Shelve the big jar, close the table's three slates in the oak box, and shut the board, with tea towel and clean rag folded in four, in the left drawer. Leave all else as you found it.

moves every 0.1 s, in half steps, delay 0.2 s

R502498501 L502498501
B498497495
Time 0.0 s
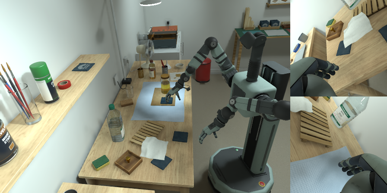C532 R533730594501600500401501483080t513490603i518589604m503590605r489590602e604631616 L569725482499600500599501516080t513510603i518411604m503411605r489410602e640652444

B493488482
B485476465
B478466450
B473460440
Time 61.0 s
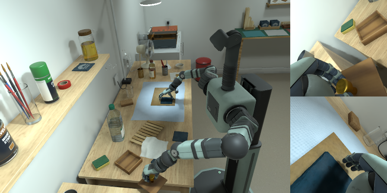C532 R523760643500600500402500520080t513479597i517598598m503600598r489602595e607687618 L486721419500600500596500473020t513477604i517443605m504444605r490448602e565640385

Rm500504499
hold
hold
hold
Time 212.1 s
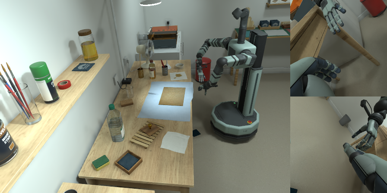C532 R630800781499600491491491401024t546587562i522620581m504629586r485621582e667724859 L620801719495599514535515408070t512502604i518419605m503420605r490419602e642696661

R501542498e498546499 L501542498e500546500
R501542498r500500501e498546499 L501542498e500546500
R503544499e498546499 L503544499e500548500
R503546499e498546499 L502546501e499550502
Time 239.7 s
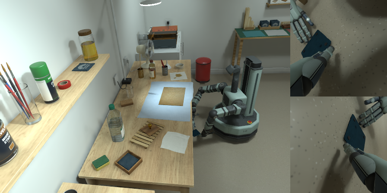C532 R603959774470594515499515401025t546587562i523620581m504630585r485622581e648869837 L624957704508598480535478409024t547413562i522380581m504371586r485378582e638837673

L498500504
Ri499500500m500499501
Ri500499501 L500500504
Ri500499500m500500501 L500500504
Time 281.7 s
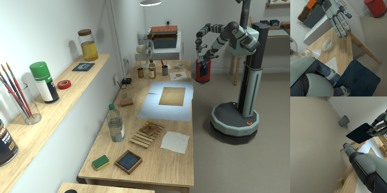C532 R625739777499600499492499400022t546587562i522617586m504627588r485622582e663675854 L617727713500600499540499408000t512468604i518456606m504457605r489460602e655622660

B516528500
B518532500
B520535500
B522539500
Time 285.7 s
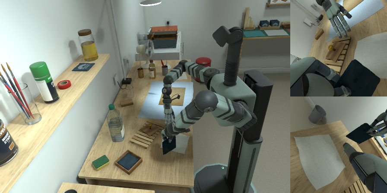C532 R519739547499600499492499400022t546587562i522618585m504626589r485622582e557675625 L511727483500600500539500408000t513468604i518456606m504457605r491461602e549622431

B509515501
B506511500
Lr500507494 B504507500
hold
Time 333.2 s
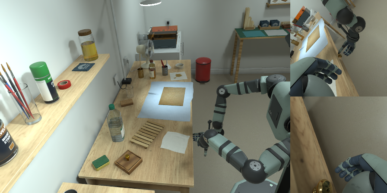C532 R563784548402512518519588544052t513507605i517571605m503572605r490573602e612693554 L561735471500600500498500400060t512497604i518424605m504424605r489424602e588680389

R492498503
R492498503
R492498503
R493498501
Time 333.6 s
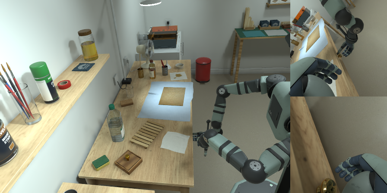C532 R561784549402512518519588544053t513506605i517572605m503572605r490573602e612692554 L561735471500600500498500400060t512497604i518424605m504424605r489424602e588680389

R491498500
R490498502
R492498503
R492498503
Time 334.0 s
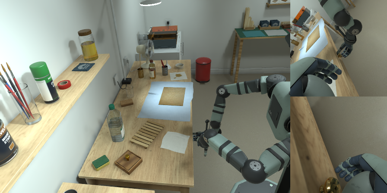C532 R559784549402512518519588544053t513506605i517572605m503572605r490573602e612692553 L561735471500600500498500400060t512497604i518424605m504424605r489424602e588680389

R493498501
R495498502
hold
hold
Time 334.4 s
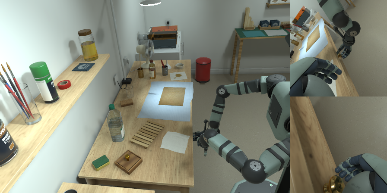C532 R557784550402512518519588544053t513506605i517572605m503572605r490573602e611692553 L561735471500600500498500400060t512497604i518424605m504424605r489424602e588680389

hold
R500500500i500499500r500498500
R497502501t500506500i500496500m500498500r500497500
Rt500501500i500499500m500499500r500498500
R500502500t500503500i500498500m500499500
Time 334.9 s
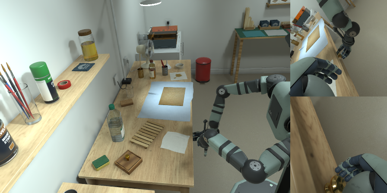C532 R556784550402512518519588544051t513507605i517571605m503572605r490572602e611692552 L561735471500600500498500400060t512497604i518424605m504424605r489424602e588680389

Rt500511499i500493500m500495500r500495500
Rt500502500i500497500m500497500r500497500
Rt500504500i500495500m500495500r500495500
Rt500503500i500495500m500495500r500495500
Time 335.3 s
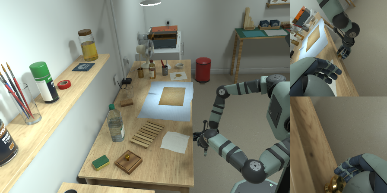C532 R556784550402512518519588544039t513515604i517566605m503568605r490568602e611693552 L561735471500600500498500400060t512497604i518424605m504424605r489424602e588680389

Rm500495500
Rt500504500i500495500m500495500r500495500
Rt500504500i500495500m500495500r500495500
Rt500504500i500495500m500495500
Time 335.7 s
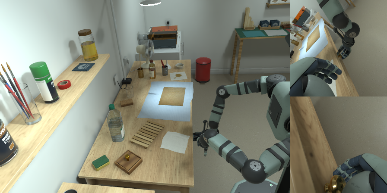C532 R556784550402512518519588544032t513517605i517561605m504563605r490563602e611693552 L561735471500600500498500400060t512497604i518424605m504424605r489424602e588680389

Rt500504500i500495500m500495500r500496500
Rt500499500i500495500m500495500r500496500
Ri500495500m500495500r500496500
Ri500498500m500495500r500496500
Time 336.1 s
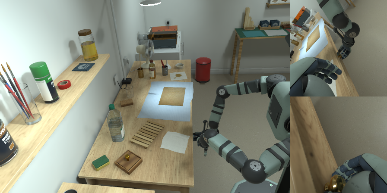C532 R556784550402512518519588544024t513519605i517555605m504557605r490558602e611693552 L561735471500600500498500400060t512497604i518424605m504424605r489424602e588680389

Ri501500500m500495500r500496500
Rt500504499i500497499m500499499r500495500
Rt501520495i500489496m500496498r500493500
Rt503533488i499481493m500492496
Rt505538482i499477490m500488495
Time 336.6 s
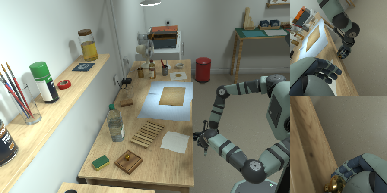C532 R556784550402512518519588544022t513518604i518553605m503553605r490552602e611693552 L560735471500600500498500400060t512497604i518424605m504424605r489424602e588680389

Rt504534484
Ri499477489m501490495r500498500
hold
Ri499476489
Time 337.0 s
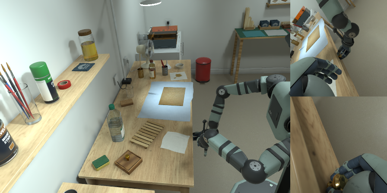C532 R555783550402511519518588544010t512527602i517551605m503549604r490546602e611692552 L560735471500600500498500400060t512497604i518424605m504424605r489424602e588680389

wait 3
R513504502
R515504501
R520504501
R522504500
R525504499
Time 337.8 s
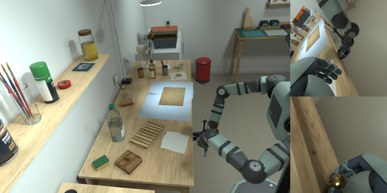C532 R555783550402511519518588544010t513527602i519550605m504550604r490546602e611692552 L560735471501600500498500400060t512497604i518424605m504424605r489424602e588680389

R528504498
R532502498
R533502496t504531484i498478490m500491496
R533502496
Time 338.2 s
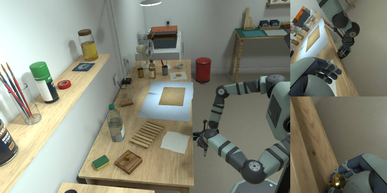C532 R556783550402511519518588544010t513527602i519551605m504550604r490546602e611692553 L560735471501600500498500400060t512497604i518424605m504424605r489424602e589680389

R528502498
R524504496
R519504498
R516502499
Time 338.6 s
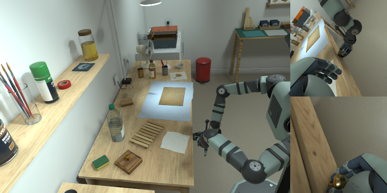C532 R560783549402511518518588544010t512528602i516551605m503550604r490546602e612692554 L561735471500600500498500400060t512497604i518424605m504424605r489424602e589680389

R514502498
R514502498
hold
hold
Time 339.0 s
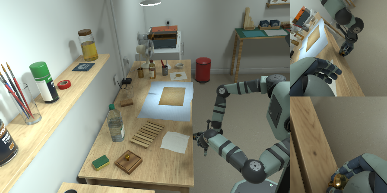C532 R562783549402511518518588545010t512528602i516551605m502550604r490546602e613693555 L560735471501600500498500400060t512497604i518424605m504424605r489424602e588680389

hold
hold
Re504502506
R507504499e520514527
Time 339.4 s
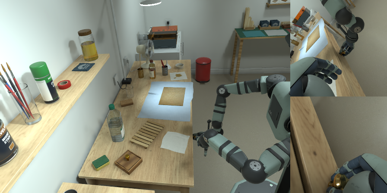C532 R563783549402511518518588545010t512528602i516551605m502550604r490546602e613693555 L561735471500600500498500400060t512497604i518424605m504424605r489424602e588680389

R508504497e533524542
Re538528545
Re540528541
Re541528535
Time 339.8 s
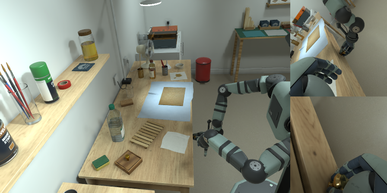C532 R563783549402511519519588545010t512527602i516551605m503550604r490546602e618697562 L561735471500600500498500400060t512497604i518424605m504424605r489424602e588680389

Re540530528
R506504496e540532524
Re541534520
Re541536515
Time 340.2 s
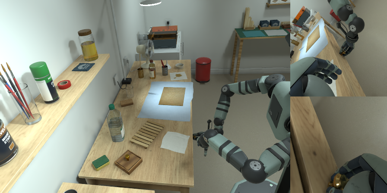C532 R563783549402511519519588545010t512527602i516551605m503550604r490546602e627703568 L561735471500600500498500400060t512497604i518424605m504424605r489424602e588680389

Re541536511
R506504496498498499500e541538506
Re541540502
Re542542496
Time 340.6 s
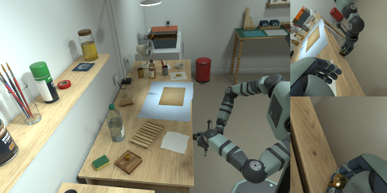C532 R563783549402511519519588544010t512527602i516551605m503550604r490546602e635710571 L561735471500600500498500400060t512497604i518424605m504424605r489424602e588680389

Re544542492
Re544544488
R507504495e544544483
Re543544479
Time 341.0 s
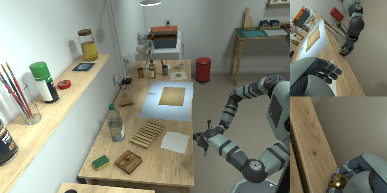C532 R563783549402511519519588544010t512527602i516551605m503550604r490546602e644718570 L561735471500600500498500400060t512497604i518424605m504424605r489424602e588680389

R514504494e532530484
R526504492e520512496
R540504490
R550504488
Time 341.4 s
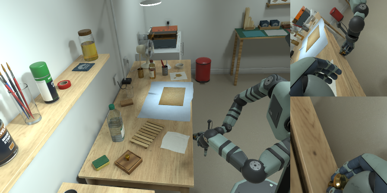C532 R564783549402511519519588544010t512527602i516551605m503550604r490546602e650724567 L560735471501600500498500400060t512497604i518424605m504424605r489424602e588680389

R557504487
R557504487
R555504487
R553504488
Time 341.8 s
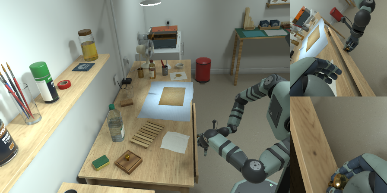C532 R574783547402511518519588544010t512527602i516551605m503550604r490546602e652723569 L561735471500600500498500400060t512497604i518424605m504424605r489424602e588680389

R554504488
R555504487
R557504487
R557504487e513516486
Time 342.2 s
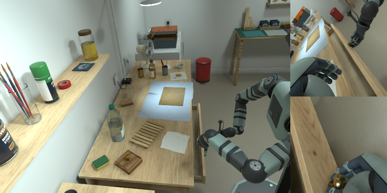C532 R584783545402511519519588544010t512527602i516551605m503550604r490546602e652723569 L560735471500600500498500400060t512497604i518424605m504424605r489424602e588680389

R556504485e539528483
R555506482t505530486i500477490r499500500e579540478
R557504483e598540476
R558504486e594532476
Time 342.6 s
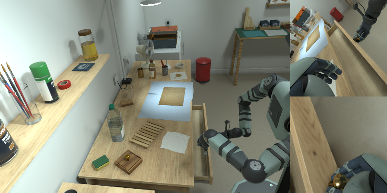C532 R594783543402511519519588544010t512527602i517551605m503550604r490546602e661728566 L561735471500600500498500400060t512497604i518424605m504424605r489424602e588680389

R558504486e582522477
R555504487t503530486i498478491e572514479
R548504488e557508483
R537504491e539504488
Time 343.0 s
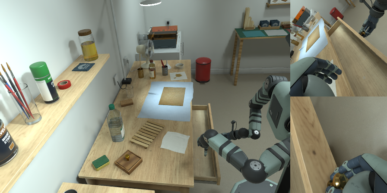C532 R605783541402512519519588544010t513528602i519551605m503549604r489546602e679733562 L561735471500600500498500400060t512497604i518424605m504424605r489424602e588680389

R523504493e521502492
R512504494
hold
hold
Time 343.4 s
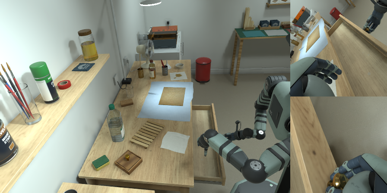C532 R610783541402511519519588544010t513528602i518551605m503549604r489546602e684734560 L561735471500600500498500400060t512497604i518424605m504424605r489424602e588680389

hold
R509504495
R514504494
R519504493e516500494
R520504494e520500494
R519504493e516500494
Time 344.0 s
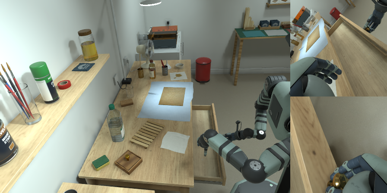C532 R611783540402511519519588544010t513527602i518551605m503549604r489546602e685734560 L560735471501600500498500400060t512497604i518424605m504424605r489424602e588680389

R519504493t502530486i498478490r501500500e514500494
R519504493e514500494
R519504493e513500495
R518504495e513500495
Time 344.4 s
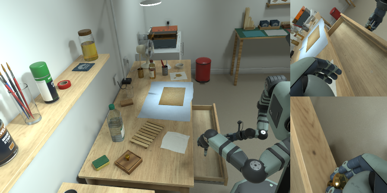C532 R613783540402511519519588544010t513527602i519551605m503549604r490546602e689733559 L561735471500600500498500400060t512497604i518424605m504424605r489424602e588680389

R518504495e513500495
R518504495e513500495
R518502495e513500495
R519502493e513500495
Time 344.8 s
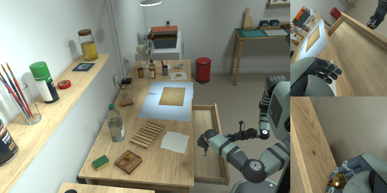C532 R616783540402511519519588544010t513527602i519551605m503549604r490546602e691733559 L561735471500600500498500400060t512497604i518424605m504424605r489424602e588680389

R519504493e512500494
R518504495e512498494
R518502495e513498495
R518502495
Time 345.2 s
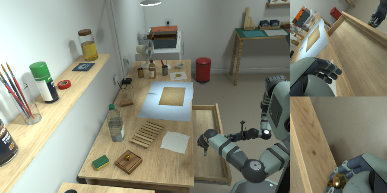C532 R618783539402511519519588544010t513527602i519551605m503549604r490546602e694733558 L561735471500600500498500400060t512497604i518424605m504424605r489424602e588680389

R518504495
R518504495
R520502494e514498494
R520502494e516498494
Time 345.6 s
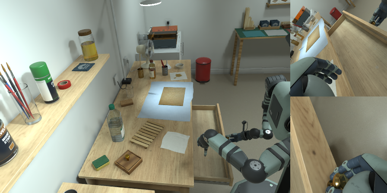C532 R621783539402511519519588544010t513528602i519551605m503549604r490546602e695733558 L561735471500600500498500400060t512497604i518424605m504424605r489424602e588680389

R518502495e513498495
R518502495e511498496
R518502495e511498496
R518502495e513498495
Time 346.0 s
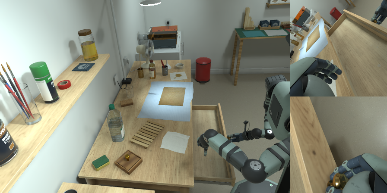C532 R623783538402511519519588544010t513528602i519551605m503549604r490546602e698732557 L561735471500600500498500400060t512497604i518424605m504424605r489424602e588680389

R518502495
R518502495
R518502495
R518502495
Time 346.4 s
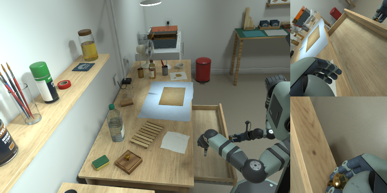C532 R626783538402511519519588544010t513528602i519551605m503549604r490546602e700732556 L561735471500600500498500400060t512497604i518424605m504424605r489424602e588680389

R518502495e514496494
R518502495t501529486m501491495e516496494
R518502495e513498495
R518502495e511498496
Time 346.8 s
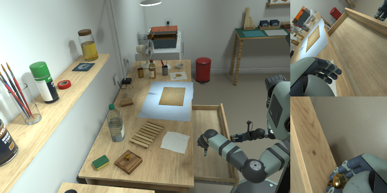C532 R628783537402511519519588544010t513528602i519551605m503549604r490546602e703731556 L561735471500600500498500400060t512497604i518424605m504424605r489424602e588680389

R518502495e511498496
R518502495e511496496
R518502495e511496496
R518504495e511496496
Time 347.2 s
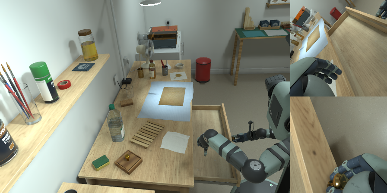C532 R631783537402511519519588544009t512528602i520550605m503550604r490546602e705730555 L561735471500600500498500400060t512497604i518424605m504424605r489424602e588680389

R518504495e512498494
R519504493e513496495
R519504493e513496495
R519504493e511496496
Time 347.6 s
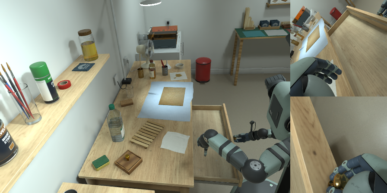C532 R633783537402511519519588544009t512528602i520550605m503550604r490546602e707729555 L561735471500600500498500400060t512497604i518424605m504424605r489424602e588680389

R519504493e511496496
R518504495e513496495
R518504495e513496495
R519504493e511496496
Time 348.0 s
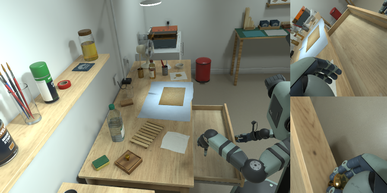C532 R636783536402511519519588544009t512528602i520550605m503550604r490546602e709728554 L561735471500600500498500400060t512497604i518424605m504424605r489424602e588680389

R519504493e511496496
R518504495e512496494
R518502495e513494495
R519502493e511494496
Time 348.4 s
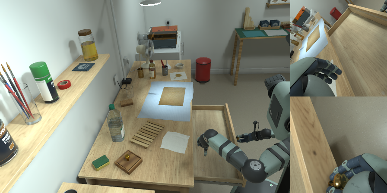C532 R638782536402511519519588544009t512528602i520550605m503550604r490546602e712728553 L561735471500600500498500400060t512497604i518424605m504424605r489424602e588680389

R519504493e511496496
R518504495e512496494
R518502495e513494495
R518502495e511494496
